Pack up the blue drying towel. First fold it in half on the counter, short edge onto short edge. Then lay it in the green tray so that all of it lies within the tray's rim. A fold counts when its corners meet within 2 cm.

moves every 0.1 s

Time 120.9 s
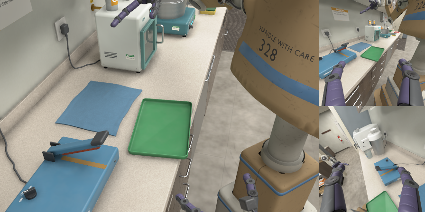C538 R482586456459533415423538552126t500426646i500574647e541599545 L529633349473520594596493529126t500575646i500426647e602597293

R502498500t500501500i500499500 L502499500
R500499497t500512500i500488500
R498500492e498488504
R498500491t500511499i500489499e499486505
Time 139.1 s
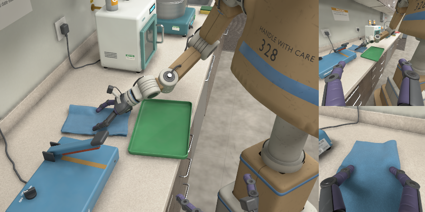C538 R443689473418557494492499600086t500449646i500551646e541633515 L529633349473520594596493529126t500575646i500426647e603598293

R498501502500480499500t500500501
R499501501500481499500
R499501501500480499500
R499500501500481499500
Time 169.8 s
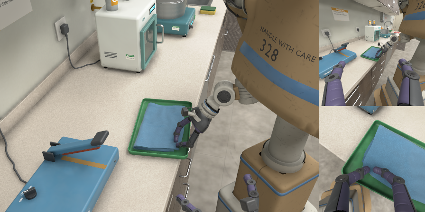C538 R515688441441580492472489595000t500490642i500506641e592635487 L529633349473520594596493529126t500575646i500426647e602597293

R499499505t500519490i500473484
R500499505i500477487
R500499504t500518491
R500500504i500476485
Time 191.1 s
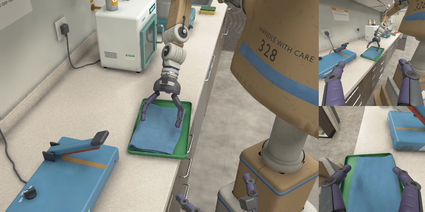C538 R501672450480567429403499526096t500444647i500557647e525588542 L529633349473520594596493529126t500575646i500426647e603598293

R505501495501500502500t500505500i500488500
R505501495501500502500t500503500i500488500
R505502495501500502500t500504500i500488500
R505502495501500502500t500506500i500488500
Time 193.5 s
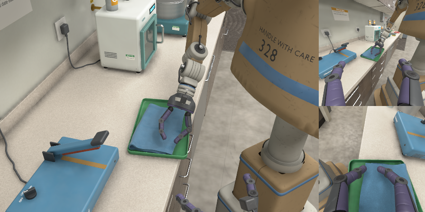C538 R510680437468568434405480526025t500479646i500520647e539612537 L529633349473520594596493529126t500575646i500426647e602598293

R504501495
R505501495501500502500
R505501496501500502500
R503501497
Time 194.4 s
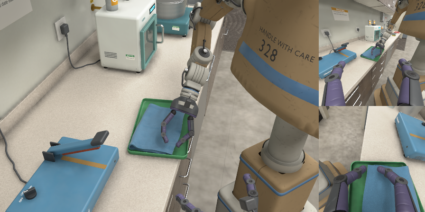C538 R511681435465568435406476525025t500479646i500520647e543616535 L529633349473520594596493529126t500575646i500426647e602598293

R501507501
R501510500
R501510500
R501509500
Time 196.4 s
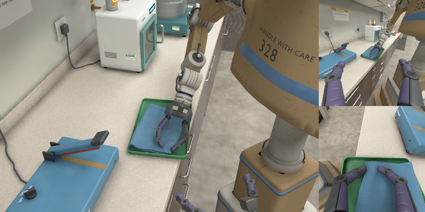C538 R507687436467568435406480526026t500478646i500520647e541617534 L529633349473520594596493529126t500575646i500426647e602598293

R498499501
hold
hold
Rt500501499
R501499500500500499500
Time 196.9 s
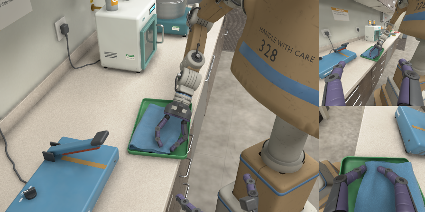C538 R507687436467568435406480526025t500479646i500520647e540617534 L529633349473520594596493529126t500575646i500426647e602598293

R501500500499500494500
R500500500498500490500
R499501501498500488500
R499500501498500489500t500500501
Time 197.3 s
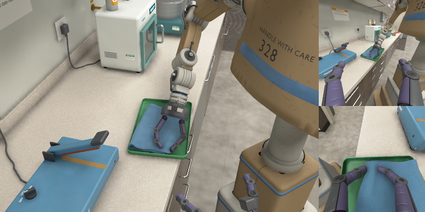C538 R506688436477570433404494527024t500479645i500520647e536615533 L529633349473520594596493529126t500575646i500426647e602598293

R500500501499500493500
hold
Ri500501500
R502500501
Rt500506499i500496500
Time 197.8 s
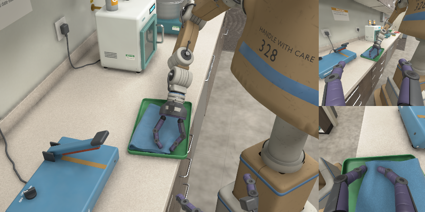C538 R506688436480571432404498527025t500479646i500520646e534614533 L529633349473520594596493529126t500575646i500426647e603598293

R500500501
R499500501499500499500
R498499501498500496500t500505500i500495500
R498499501498500494500
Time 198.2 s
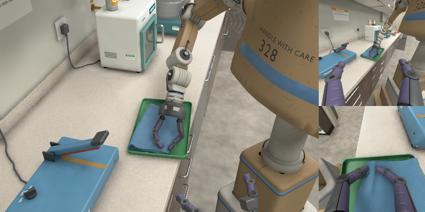C538 R505688436481570431404501527015t500485646i500517646e533613533 L529633349473520594596493529126t500575646i500426647e603598293

R497499502498500491500t500504500i500496500
R497499502497500489500t500505500i500495500
R498499501497499489500t500506500
R499499501497499491500i500495500
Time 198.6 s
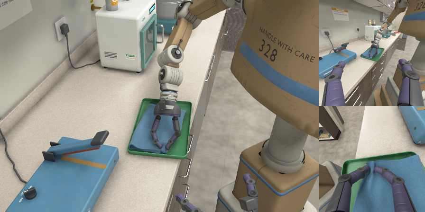C538 R504687437492569429405515526009t500487647i500513647e529612533 L529633349473520594596493529126t500575646i500426647e602598293

R499500501498500495500t500503499i500499500
R501500500499500498500t500512494i500484493
Rt500522488i500471484
Rt500528482i500462474
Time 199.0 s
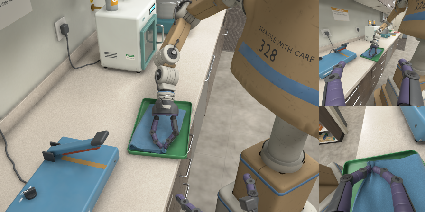C538 R504687437495568427406520526000t500492646i500509645e528612532 L529633349473520594596493529126t500575646i500426647e603598293

Ri500464475
R502500500501500502500t500527483
R502500500501500503500
R504500501501500503500
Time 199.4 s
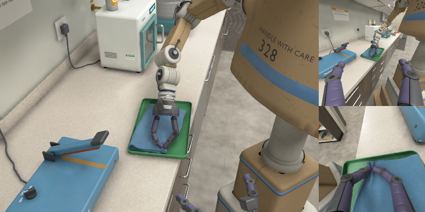C538 R504688437493569428405518526000t500493645i500508645e529612532 L529633349473520594596493529126t500575646i500426647e603598293

R507500501
R508500501
R508500501
R509500501
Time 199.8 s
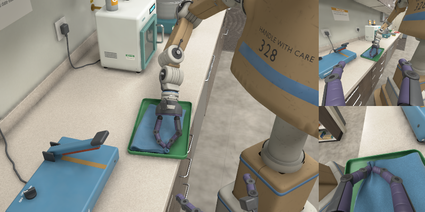C538 R506688437492569428405517526000t500493645i500508645e530612533 L529633349473520594596493529126t500575646i500426647e603598293

R510500501
R508500501
R506500501
hold
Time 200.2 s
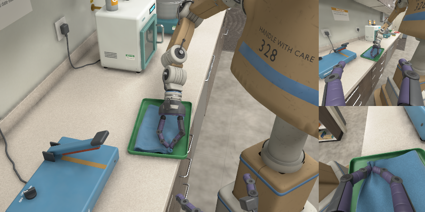C538 R509688437492569428405517526000t500493645i500508645e531611534 L529633349473520594596493529126t500575646i500426647e603598293

R502499501
R501496501501500502500
R500492501501500504500
R498487501501500505500
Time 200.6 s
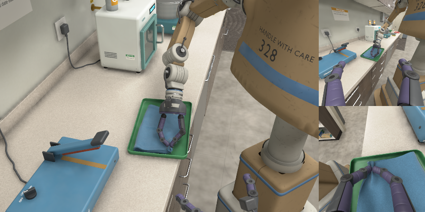C538 R509686438490570429404513526000t500493645i500508645e531610535 L529633349473520594596493529126t500575646i500426647e603598293

R496486501502500505500
R496486502502500506500
R496488503502500506500
R498492502
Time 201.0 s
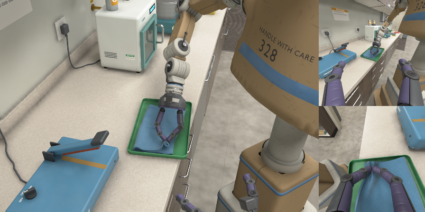C538 R506681439484571431404504526000t500493645i500508645e530607536 L529633349473520594596493529126t500575646i500426647e603598293

hold
hold
hold
R499494503
R496489505
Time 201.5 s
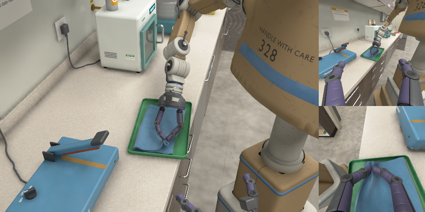C538 R506680439484571431404504527000t500493645i500508645e530606537 L529633349473520594596493529126t500575646i500426647e603598293

R495487506
R495488506
R495488506
R496488505
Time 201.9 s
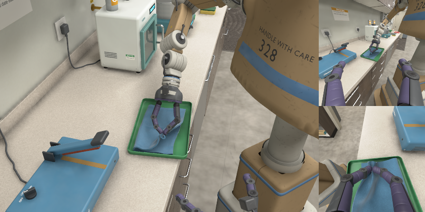C538 R503675442484571431404504527000t500493645i500508645e527600539 L529633349473520594596493529126t500575646i500426647e603598293

R498492503
hold
hold
hold
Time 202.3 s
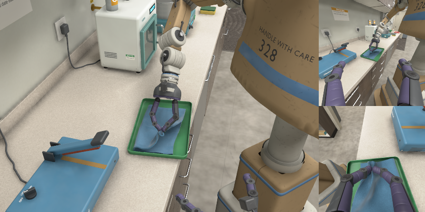C538 R502673442484571431404505526000t500493645i500508645e526598539 L529633349473520594596493529126t500575646i500426647e603598293

R498495502
R495492504
R494490505
R494490504
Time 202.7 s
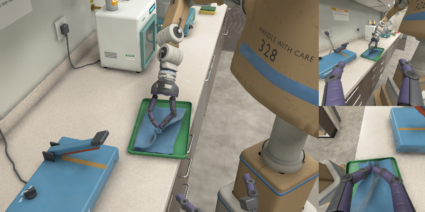C538 R500670444484571431404504526000t500493645i500508645e525594540 L529633349473520594596493529126t500575646i500426647e603598293

R494491504
R495491504
R498494503
R500497501
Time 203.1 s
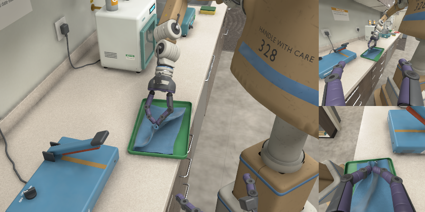C538 R498668445484571431404505526000t500493645i500508645e523590540 L529633349473520594596493529126t500575646i500426647e603598293

hold
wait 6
R498497499
R495496497
R494495496
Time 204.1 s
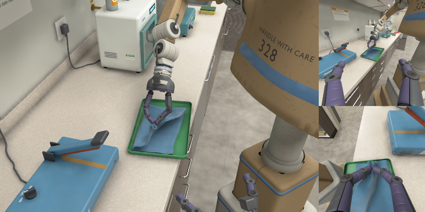C538 R496667444484571431404504526000t500493645i500508645e522591540 L529633349473520594596493529126t500575646i500426647e603598293

R494495496
hold
R500498499
hold
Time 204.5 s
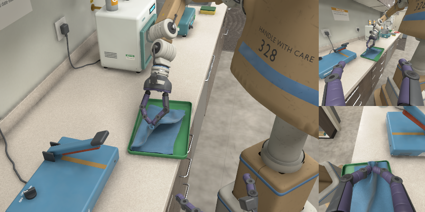C538 R495667443484571431404505526000t500493645i500508645e522592539 L529633349473520594596493529126t500575646i500426647e603598293

hold
hold
R502501501
R504504502
R504505503
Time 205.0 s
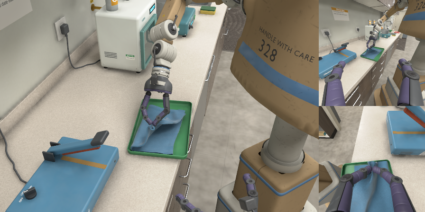C538 R495668444484571431404505526000t500493645i500508645e522592539 L529633349473520594596493529126t500575646i500426647e603598293

R504505503
R504505503
R504505503
R504505503
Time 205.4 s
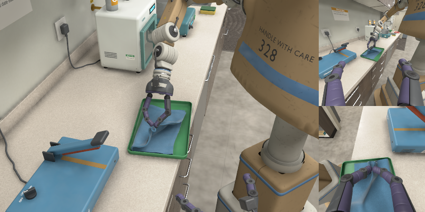C538 R496671445484571431404505527000t500493645i500508645e523593540 L529633349473520594596493529126t500575646i500426647e603598293

R504505503
hold
hold
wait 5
R503501499
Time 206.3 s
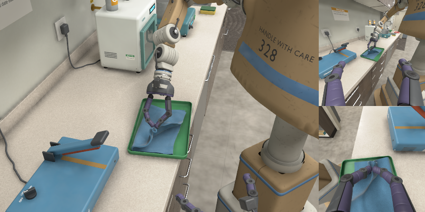C538 R497672445484571431404505526000t500493645i500508645e524594540 L529633349473520594596493529126t500575646i500426647e603598293

R505503499
R506505499
R506505499
R506505499
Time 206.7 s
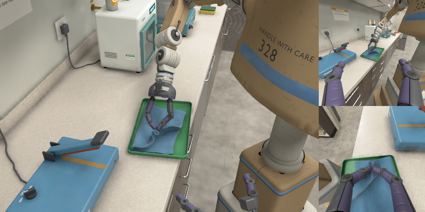C538 R499674445484571431404505526000t500493645i500508645e525596539 L529633349473520594596493529126t500575646i500426647e603598293

R506505499
R506505499
R506505499
hold
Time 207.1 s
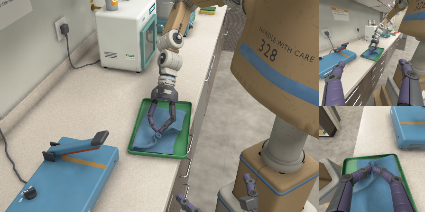C538 R501677444484571431404505526000t500493645i500508645e527599539 L529633349473520594596493529126t500575646i500426647e603598293

hold
hold
R499492501
R497486503
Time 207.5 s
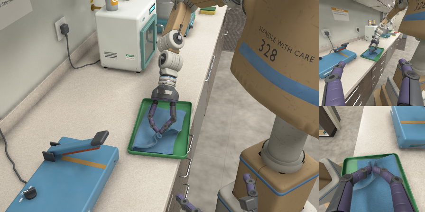C538 R500676444484571431404505527000t500493645i500508645e527598539 L529633349473520594596493529126t500575646i500426647e603598293

R496484504
R497484504
R497484504
R496484504
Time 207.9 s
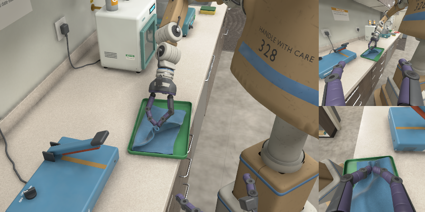C538 R498670446484571431404504527000t500493645i500508645e524591541 L529633349473520594596493529126t500575646i500426647e603598293

R496484503
R497485503
R498490502
hold
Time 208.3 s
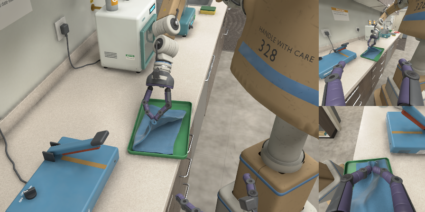C538 R496665447484571431404505526000t500493645i500508645e521584541 L529633349473520594596493529126t500575646i500426647e603598293

hold
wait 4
R502499501
hold
hold
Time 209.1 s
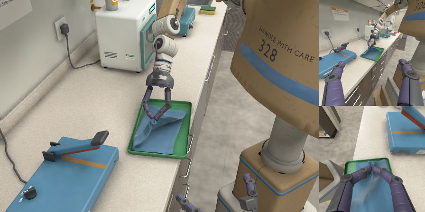C538 R496665447484571431404505526000t500493645i500508645e521583541 L529633349473520594596493529126t500575646i500426647e603598293

hold
R500495502
R499492503
R498492504
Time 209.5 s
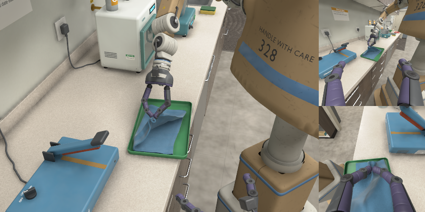C538 R496663448484571431404505527000t500493645i500508645e520581541 L529633349473520594596493529126t500575646i500426647e603598293

R497492504
R497492505
R498492504
R500495503
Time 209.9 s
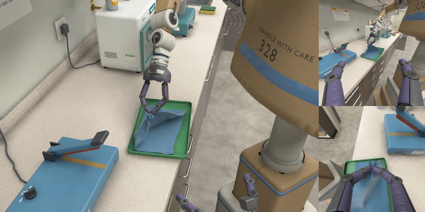C538 R494661450484571431404505526000t500493645i500508645e518575540 L529633349473520594596493529126t500575646i500426647e603598293

R501497501
hold
hold
hold
R501503499
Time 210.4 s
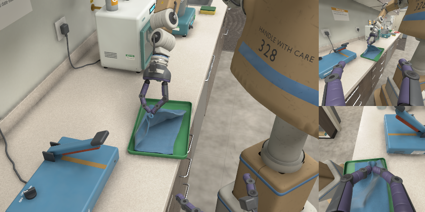C538 R494661450484571431404505526000t500493645i500508645e517574540 L529633349473520594596493529126t500575646i500426647e603598293

R501508497
R501510496
R501510496
R501509496
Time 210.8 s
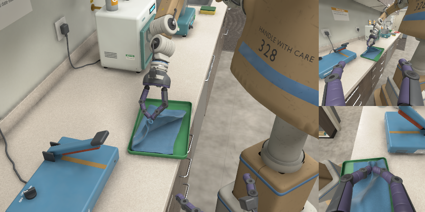C538 R494666448484571431404505526000t500493645i500508645e521583541 L529633349473520594596493529126t500575646i500426647e603598293

R503509495
R505509495
R506509495
R506508494
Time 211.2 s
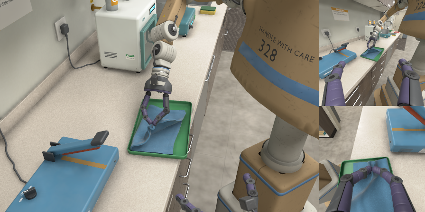C538 R495670446484571431404505526000t500493645i500508645e523591540 L529633349473520594596493529126t500575646i500426647e603598293

R506508494
R506508495
R506507495
R504504497
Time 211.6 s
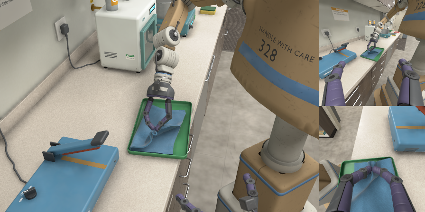C538 R497674443484571431404505526000t500493645i500508645e525597539 L529633349473520594596493529126t500575646i500426647e603598293

R502500499
hold
hold
R505502498
R508506495
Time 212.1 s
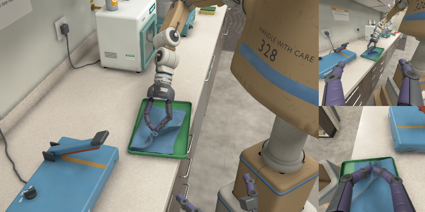C538 R498674443484571431404505526000t500493645i500508645e526599539 L529633349473520594596493529126t500575646i500426647e603598293

R509508494
R508508494
R508508495
R508508495
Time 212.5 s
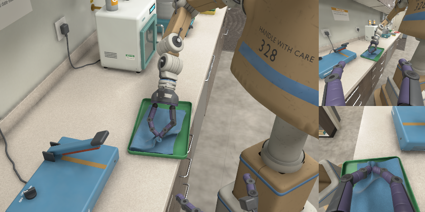C538 R501678440484571431404504526000t500493645i500508645e528604537 L529633349473520594596493529126t500575646i500426647e603598293

R508508495
R508507496
R508507497
R508507497
